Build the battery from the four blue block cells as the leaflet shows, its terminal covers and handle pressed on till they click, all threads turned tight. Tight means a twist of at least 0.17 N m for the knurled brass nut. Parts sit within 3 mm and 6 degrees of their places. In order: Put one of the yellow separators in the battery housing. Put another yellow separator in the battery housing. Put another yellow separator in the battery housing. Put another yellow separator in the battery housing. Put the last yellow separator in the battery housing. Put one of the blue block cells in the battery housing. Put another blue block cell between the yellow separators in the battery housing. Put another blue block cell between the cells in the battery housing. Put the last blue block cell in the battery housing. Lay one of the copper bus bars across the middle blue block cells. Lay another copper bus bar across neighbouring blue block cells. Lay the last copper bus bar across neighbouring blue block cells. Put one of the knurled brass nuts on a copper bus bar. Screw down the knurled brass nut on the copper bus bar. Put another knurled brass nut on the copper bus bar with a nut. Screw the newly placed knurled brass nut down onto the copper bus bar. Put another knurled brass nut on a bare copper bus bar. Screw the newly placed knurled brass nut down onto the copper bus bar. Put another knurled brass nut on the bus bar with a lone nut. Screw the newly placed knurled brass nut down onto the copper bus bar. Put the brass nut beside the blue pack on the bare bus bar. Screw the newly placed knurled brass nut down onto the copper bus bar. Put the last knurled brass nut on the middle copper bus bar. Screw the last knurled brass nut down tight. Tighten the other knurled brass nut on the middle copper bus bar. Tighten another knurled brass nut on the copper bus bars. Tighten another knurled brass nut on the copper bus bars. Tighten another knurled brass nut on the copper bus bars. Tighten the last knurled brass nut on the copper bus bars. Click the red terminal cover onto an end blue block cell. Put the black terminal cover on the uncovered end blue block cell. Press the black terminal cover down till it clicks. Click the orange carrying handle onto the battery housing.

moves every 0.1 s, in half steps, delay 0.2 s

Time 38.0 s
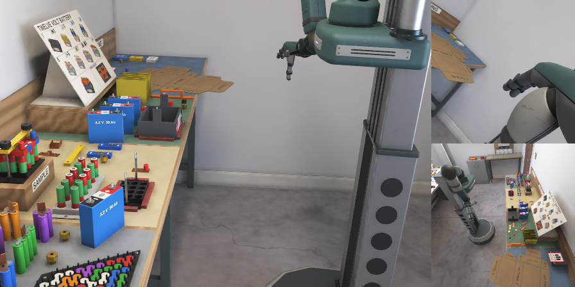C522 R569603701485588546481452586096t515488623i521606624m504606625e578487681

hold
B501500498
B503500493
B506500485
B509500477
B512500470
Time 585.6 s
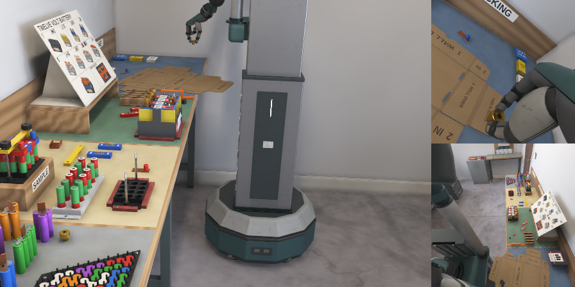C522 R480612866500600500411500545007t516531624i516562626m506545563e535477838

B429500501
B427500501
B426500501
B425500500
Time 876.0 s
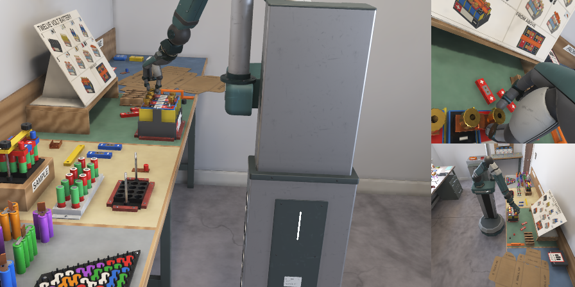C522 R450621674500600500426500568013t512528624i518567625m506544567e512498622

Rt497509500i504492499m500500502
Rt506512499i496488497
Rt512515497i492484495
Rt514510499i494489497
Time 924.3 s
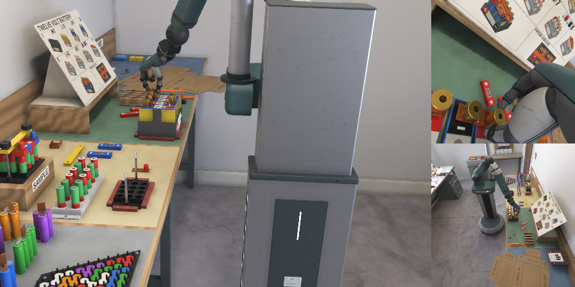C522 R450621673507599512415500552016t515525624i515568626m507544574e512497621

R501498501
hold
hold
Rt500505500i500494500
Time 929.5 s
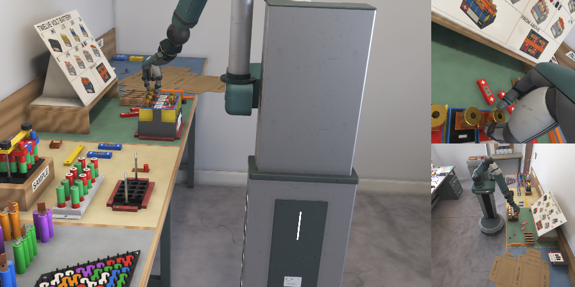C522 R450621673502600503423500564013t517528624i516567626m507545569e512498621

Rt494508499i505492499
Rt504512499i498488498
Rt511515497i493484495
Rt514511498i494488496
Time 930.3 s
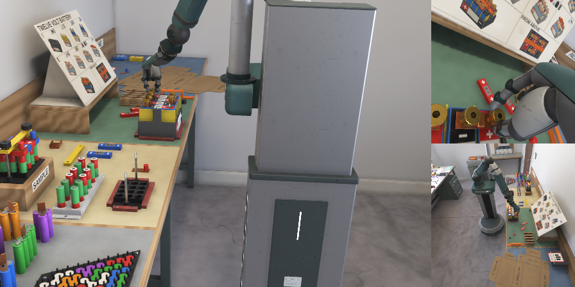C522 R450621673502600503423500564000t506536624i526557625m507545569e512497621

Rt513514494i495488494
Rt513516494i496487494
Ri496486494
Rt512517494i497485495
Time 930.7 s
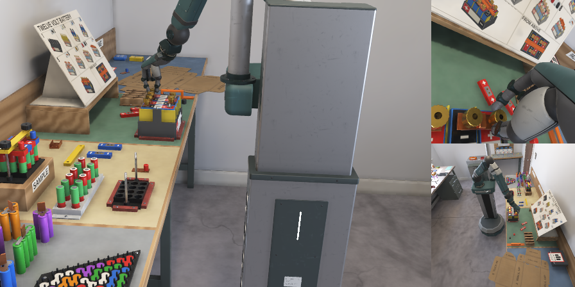C522 R449621673502600503423500564003t507534624i522559625m507545569e512498621

Rt508516495i499485495
Rt508510497i500491497
Rt509500500i500501500
Rt509495500i498506500
hold
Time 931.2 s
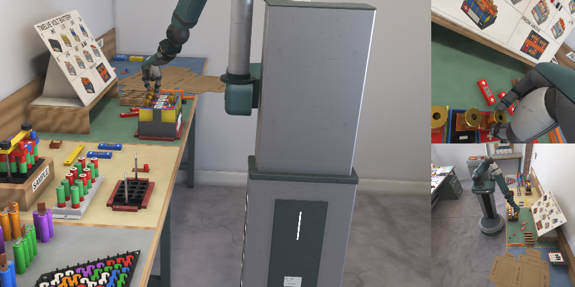C522 R449621673502600503423500563006t508532624i516561626m507545569e512498621

Rt502497500i499503500
Rt500498500
Rt499499500
Rt500501500
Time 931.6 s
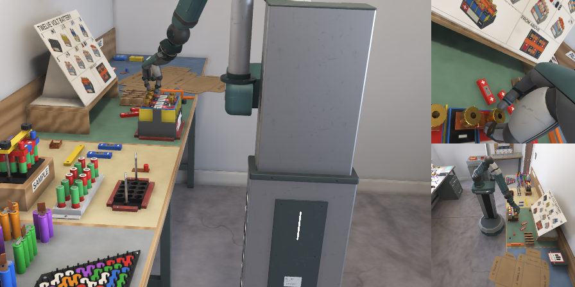C522 R450621673502600503423500564013t517528624i515567626m507545569e512498621

Rt499500501m499500502
Rt498499501
Rm499500502
R499500499504492496500t499498500i500501500m500500502
R499500499508482491500
R499500499510482493500
Rm500499501
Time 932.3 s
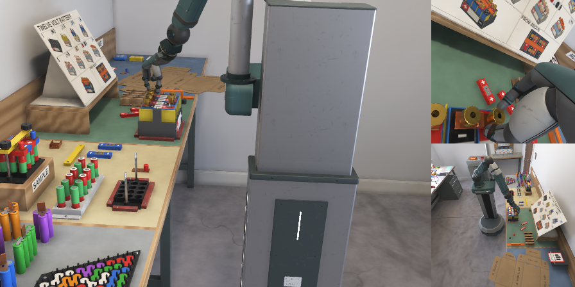C522 R450621674503600504422500562015t515526625i515568626m506545571e512498621

hold
Rm500499501
Rt500502500i500497500m500499502
Rt500506500i500493500
Rm500500501
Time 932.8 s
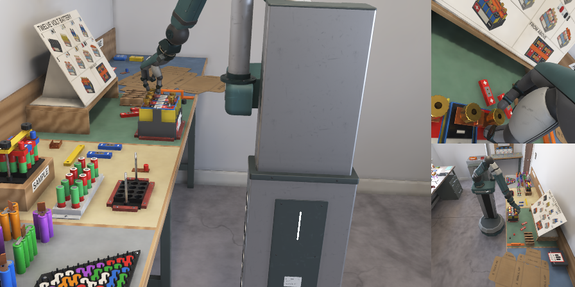C522 R450621674506599509417500556016t515525624i515568626m506544573e512498621

Rt500505500i501493500
Rt500501500i501496499
Rt501506498i502491497m500500499
R501500499t501512496i502485495m500500497
Rt501516495i502482494
Rt501513496i502485495m500500497
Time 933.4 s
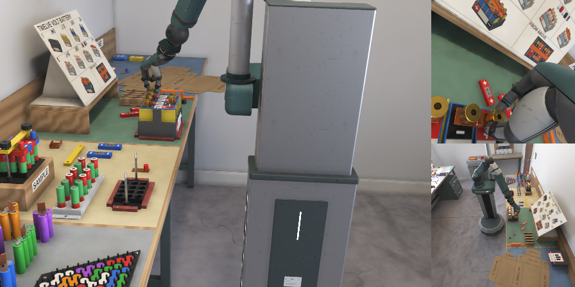C522 R449621674506599509417500556008t515530624i516563626m506543574e512498621

Rt502514496i503484495m500500497
Ri503483494m500500497
Rm500500497
Rm500500497
hold
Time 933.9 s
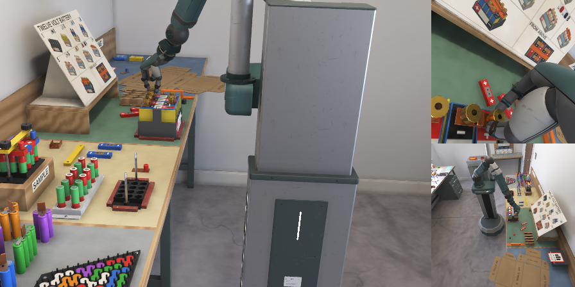C522 R449621673506599509417500556007t515531624i516562626m507544570e512498621

Rm500500497
hold
Rm500500497
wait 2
Rm500501499
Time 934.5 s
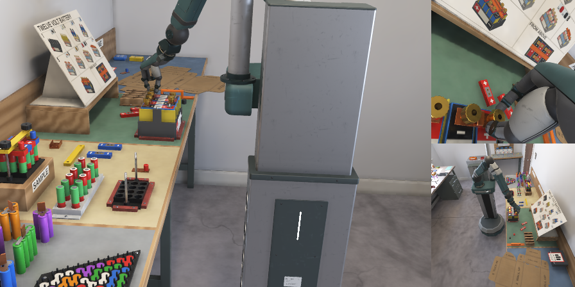C522 R449621673506599509417500556007t515531624i516562626m507544564e512498621

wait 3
Ri502486496m500500501
Rt500500499i500500499m500500502
Rt499495500i500505500m500500503
Rt496496500i504503500
Rt490499500i509500500m500500502
Rt487504500i512495500m500500502
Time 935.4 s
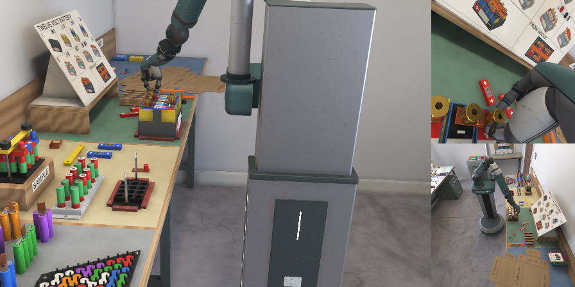C522 R450621673506599508417500556012t515528624i516565626m507545565e512498621

Rt489507500i511494500
Rt496509500i504492499m500500502
Rt506512499i497488497
Rt512515498i492484495
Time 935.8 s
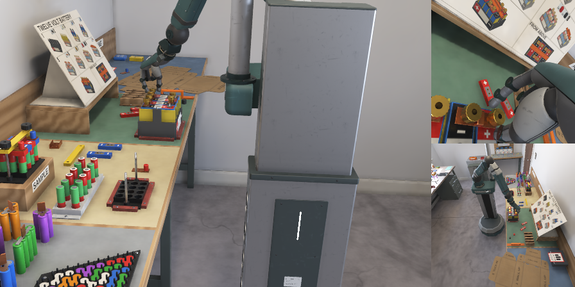C522 R450621673506599508417500556006t501532624i530561626m507545567e512497621

Rt515510499i494489497
hold
Rt513511497i495490495m500500501
Rt511512496i494489495
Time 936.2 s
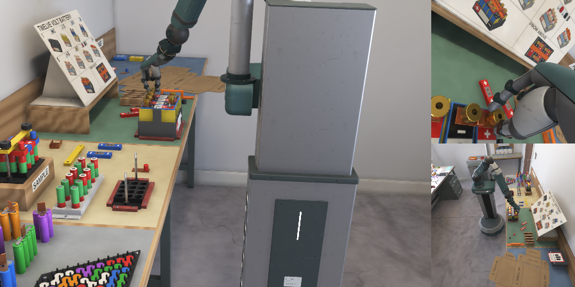C522 R450621673506599508417500556000t506535625i526555626m507545569e512497621

Rt511513495i494489494
Rt511514495
R503500506500500500500t511516494i496488495
hold
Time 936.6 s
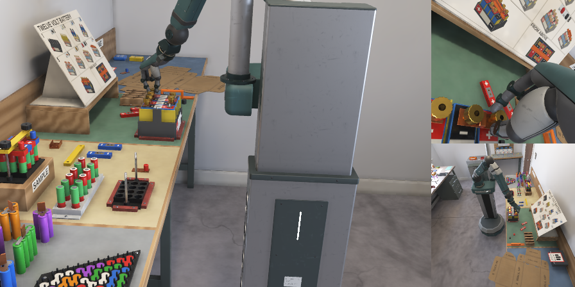C522 R449621672506599508417500556003t509533625i522556625m507545569e512497621

Rt507515494
Rt503497500i497505501
Rt503495500i496508501
Rt503493500i497510501
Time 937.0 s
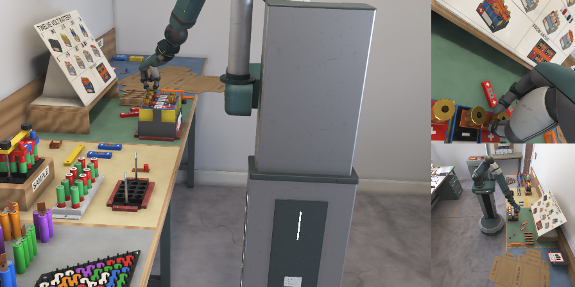C522 R449621672506599508416501555002t514533624i518557625m507545569e511498620

Rt499495500i500505500
Rt492498500i506501500
Rt487503500i512497500
R499498499t486507500i513494500
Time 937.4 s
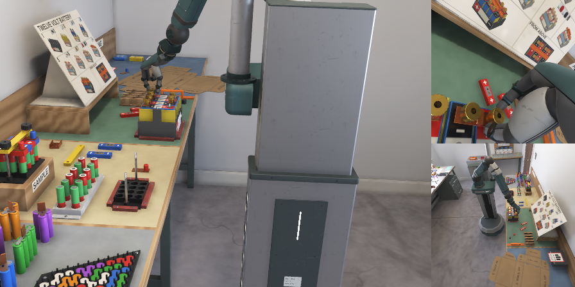C522 R450621674506599508417500556013t516527624i516566626m507545569e512498621

Rt492508500i508493499
Rt501511499i499490498
R500500500t509514498i493485496
R501500501t512515497i492484495
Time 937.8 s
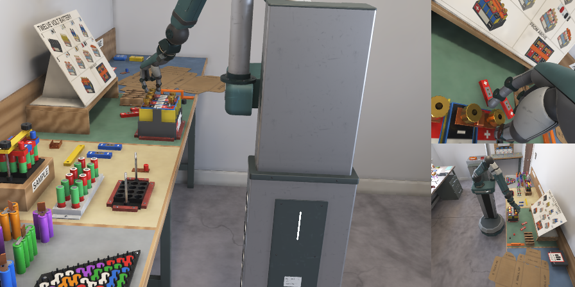C522 R449621673506599508417500556004t501534624i530560625m507545569e512497621

R500500503t514510499i495490497
Rt513511498
Rt513512497i496490495
Rt512513496i495490495
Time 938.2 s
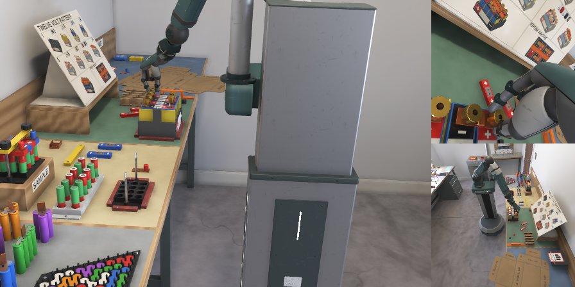C522 R449621673506599508417500556000t506534625i525555625m507545569e512497621

Rt512514495
Rt512515494i495489495
Rt511516494i495489495
Ri496488495
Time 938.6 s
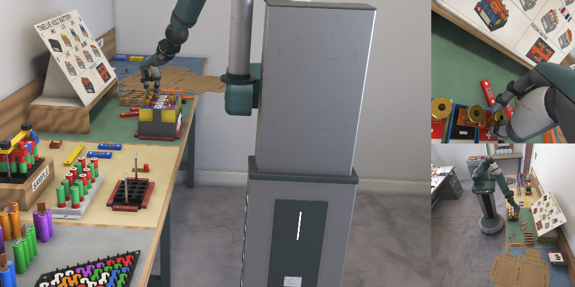C522 R449621673506599508417501555002t509533625i523556625m507545569e512498621

Rt507516494
Rt503496500i497507501
R509498511t504494500i497511501
Rt503494500i498510501
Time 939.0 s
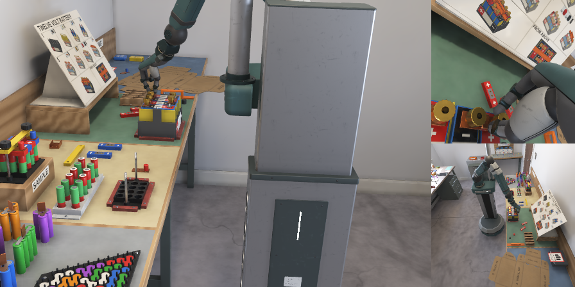C522 R448621672506599508416501555002t513533624i517556625m507545569e511498620

Rt496496500i504505500
R501500501t489501500i510499500
R499500499t485505500i513495500
Rt489508500i510493500
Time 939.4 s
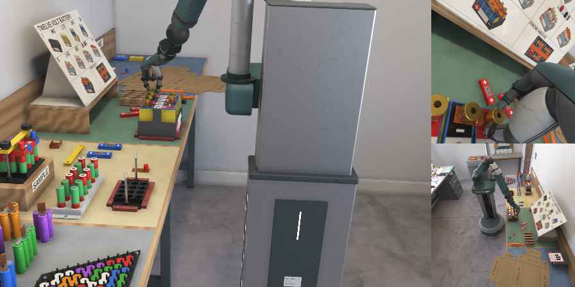C522 R450621674506599508417500556013t514527624i518566626m507545569e512498621

Rt497509500i503491499
Rt507513499i496487497
Rt512515497i492484495
Rt514510498i494489496
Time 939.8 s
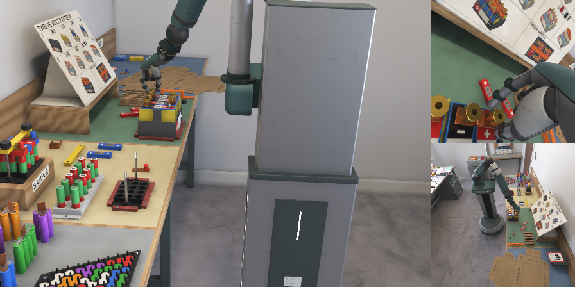C522 R450621673506599508417500556001t502535624i529557625m507545569e512498621

Rt514510498i495490496
Ri495490496
R500500503t511512496
Rt511513496i495490495
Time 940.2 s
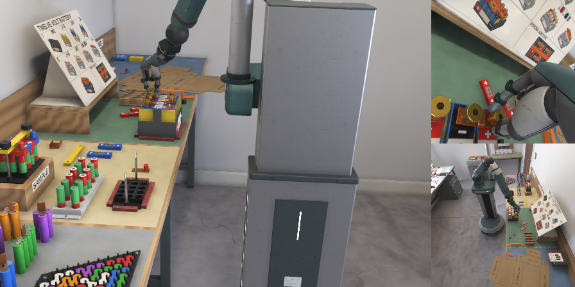C522 R450621673506599508417500556001t507534625i526555625m507545569e512498621

Rt511514495
Rt511515495i496489495
Rt511516494
Ri497488495
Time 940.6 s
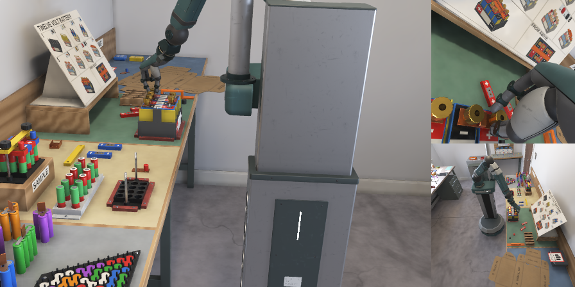C522 R449621673506599508417501555003t509533625i522556625m507545569e511498621

Rt499497500i497506501
Rt499494500i498509501
Rt499493500i499509501
Rt496496500i502505500
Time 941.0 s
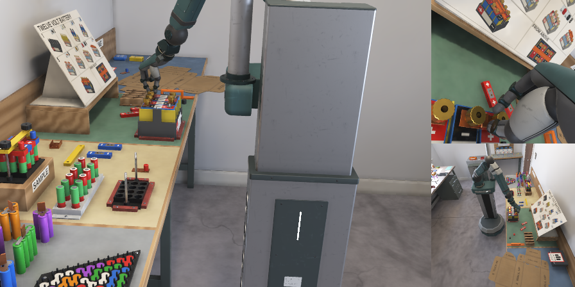C522 R449621672506599508417501555004t514532624i519559625m507545569e511498621

Rt492500500i507500500
Rt489504500i510496500
Rt490507500i510494500
Rt495508500i504493500
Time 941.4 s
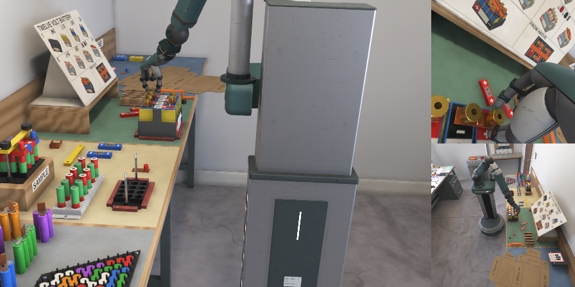C522 R450621673506599509417500556012t508528624i523565626m507545569e512498621

Rt504511499i497489498
Rt511515498i493485496
Rt513515497i493485495
Rt514510499i495490496
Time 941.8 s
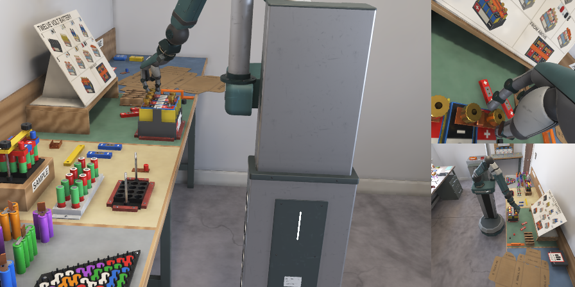C522 R450621673506599508417500556000t502535624i529557626m507545569e512498621

hold
Rt513510498
Rt511511497i495490495
hold
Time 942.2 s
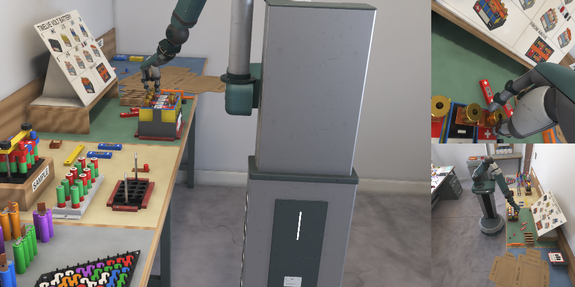C522 R450621673506599508417500556001t507535625i526555626m507545569e512498621

Rt510512497
hold
Ri497490496
Rt510513496
Rt504512497i498492497
Rt497503499i501501500
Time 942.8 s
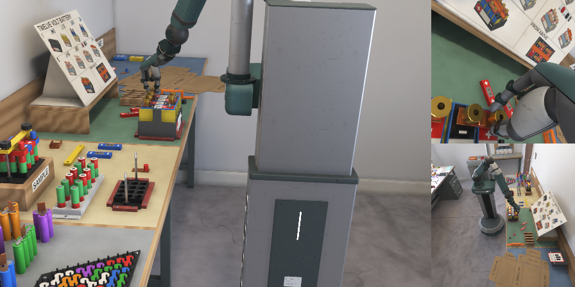C522 R449621673506599508417501555002t509533625i524556625m507545569e512498621

Rt494497499i503506500
Rt497496499i502507500
Rt502495499i498507500
Rt508495500i493505501
Rt510496500i491504500
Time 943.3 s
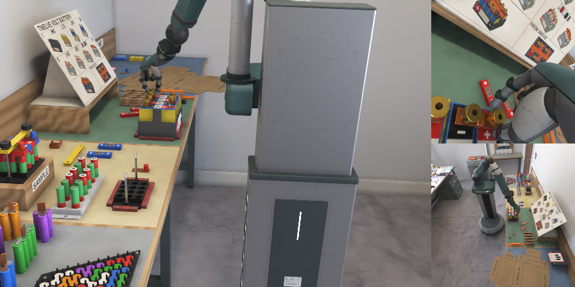C522 R449621673506599509417500556007t504531624i526561625m507545569e512498621

Rt499501500i501500500
Rt501500500i498500500m500499503
Rt503500500i496501500m499499505
hold
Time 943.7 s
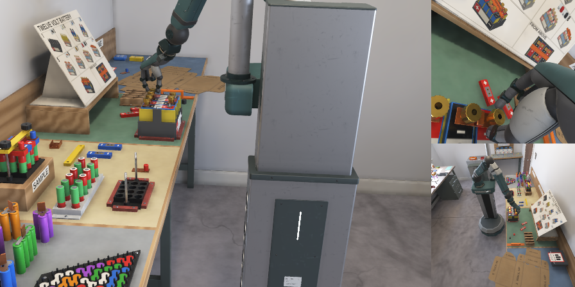C522 R450621673506599508417500556013t510527624i521566626m507545570e512498621

R501498501496508504500t503498500i497502500m500500502
R503498503486524512500
R504498504485528513500i499501500
R503500503490516507500
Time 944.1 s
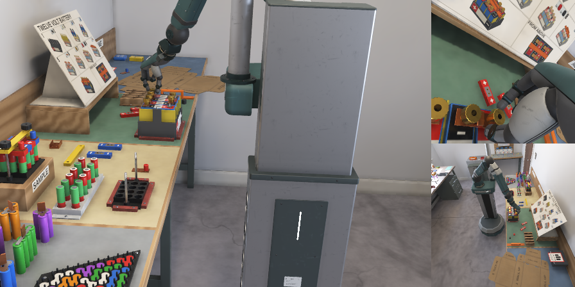C522 R450621673504600506419500559014t515526624i516568626m506544574e512498621

hold
R500500500500500500500
hold
Rt500505500i500494500
hold
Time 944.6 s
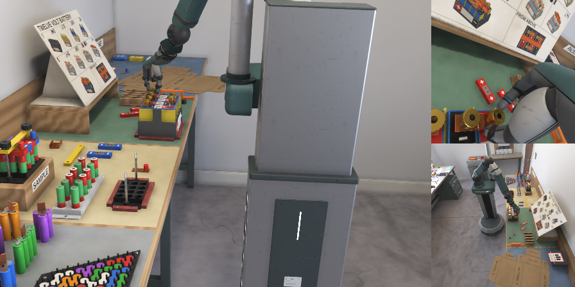C522 R450621674500600500426500568015t515526624i515568626m506544574e512498621

Ri500494500
Rt500504500i500499499
R501500499t500499500i500496499
Rt500505499i501491498m500500499
Rt501511497i502485496m500500497
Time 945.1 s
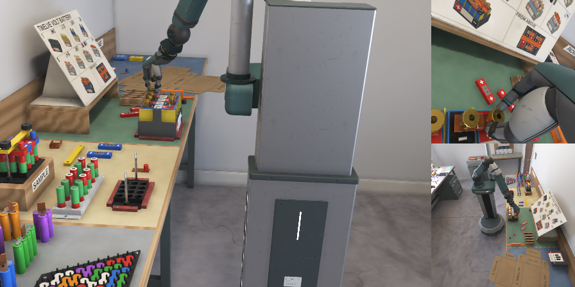C522 R450621674500600500426500567009t515530624i515564626m506544574e512498621

Rt501514495i503482494
Rm500500497
Rt501514496i503482494m500500497
Rm500500497
Rm500500497
Rm500500497
hold
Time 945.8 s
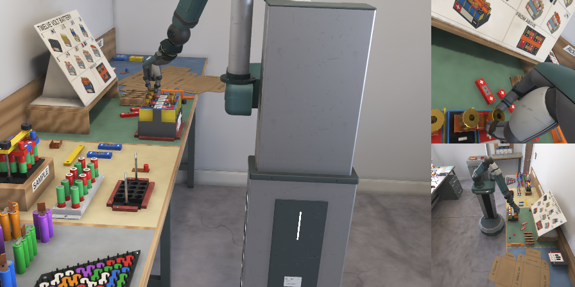C522 R450621674500600500426500567007t516532624i515562626m507544569e512498622

Rm500500497
hold
Rm500500497
hold
hold
